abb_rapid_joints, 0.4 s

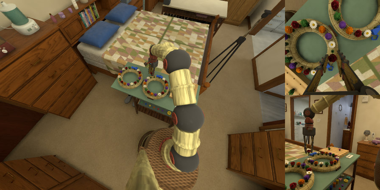R joints -23 42 19 65 0 54 68, 700 289 920, 0 0 -100, 70 71 -1, 29. Torso joints 246. Base. Camera 41 212 1717, 43 12 -90, 26 -97 0
MoveAbsJ [-23.3,42.1,19.2,65.0,-0.1,53.6,67.7], vmax, fine, tool0;
g_MoveTo 28.9;
Set_torso [246.4];
Set_base [0.0,0.0,0.0];

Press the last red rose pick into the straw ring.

MoveAbsJ [-23.4,43.3,19.7,64.7,-0.1,52.2,67.8], vmax, fine, tool0;
g_MoveTo 23.3;
Set_base [-0.1,-0.1,0.0];
